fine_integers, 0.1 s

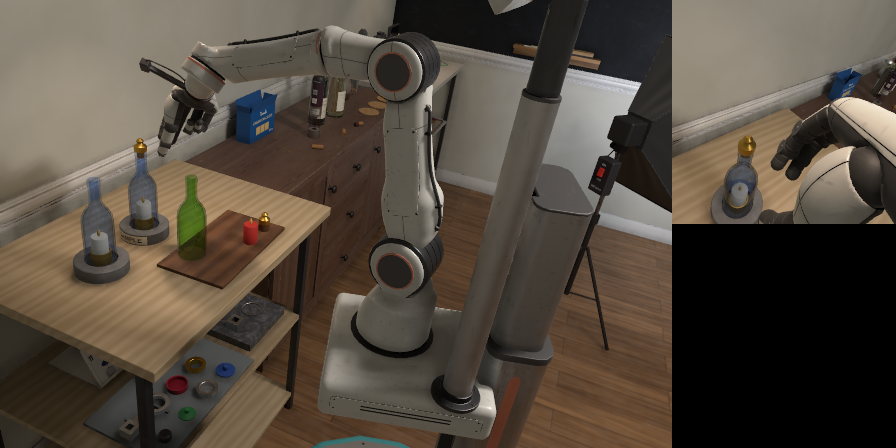R 639 -292 311, 36 1 -93, 19 -98 6, 48, tips 21 32 177, 34 101 178, 9 101 178, -14 57 93, -31 56 84. Base. Camera 154 960 864, 4 -87 -49, -99 -11 11
63851,-29197,31103,30480,3140,5760,4771,2125,3184,17675,3421,10084,17830,899,10086,17777,-1366,5671,9318,-3058,5553,8427,0,0,0

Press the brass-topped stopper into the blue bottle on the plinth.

61172,-31760,30356,30445,5176,4737,4818,2125,3198,17675,3416,10040,17827,896,10008,17775,-1369,5644,9291,-2985,5556,8417,-4,2,-1
